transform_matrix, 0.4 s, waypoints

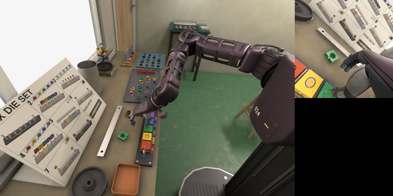R 511 -77 58, 0 0 -100, 100 -1 0, 44, tips 13 11 104, 20 68 105, 5 68 106, -8 34 55, -18 33 50. Camera 444 370 568, 7 -77 -63, -99 -12 3
matrix: 0.014 1.000 0.004 0.511 1.000 -0.014 0.003 -0.077 0.003 0.004 -1.000 0.058; gripper: 0.044; thumb: 0.013 0.011 0.104; index: 0.020 0.068 0.105; middle: 0.005 0.068 0.106; ring: -0.008 0.034 0.055; little: -0.018 0.033 0.050

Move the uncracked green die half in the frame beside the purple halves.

matrix: 0.014 1.000 -0.004 0.476 1.000 -0.014 0.000 -0.076 0.000 -0.004 -1.000 0.041
